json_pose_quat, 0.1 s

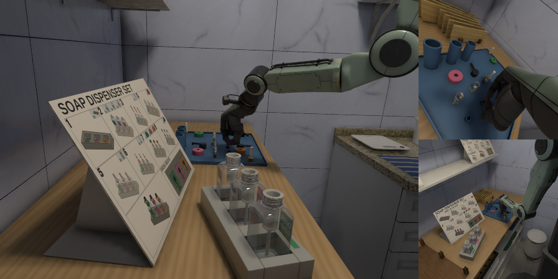R 599 -174 37, 0 0 -100, 69 -72 0, 0, tips 22 41 129, 25 68 131, 8 52 83, -13 49 74. Base. Camera 295 766 341, 36 -89 -28, -92 -39 4
{"arm": {"position": [0.599, -0.174, 0.037], "rotation": [0.000, -0.928, -0.374, -0.002], "gripper": 0.000, "thumb": [0.022, 0.041, 0.129], "index": [0.025, 0.068, 0.131], "middle": [0.008, 0.052, 0.083], "ring": [-0.013, 0.049, 0.074]}, "base": [0.000, 0.000, 0.000]}

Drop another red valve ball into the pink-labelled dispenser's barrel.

{"arm": {"position": [0.582, -0.135, 0.061], "rotation": [0.000, -0.904, -0.427, -0.001], "thumb": [0.023, 0.044, 0.128], "index": [0.025, 0.065, 0.130], "middle": [0.008, 0.052, 0.081], "ring": [-0.013, 0.050, 0.072]}}
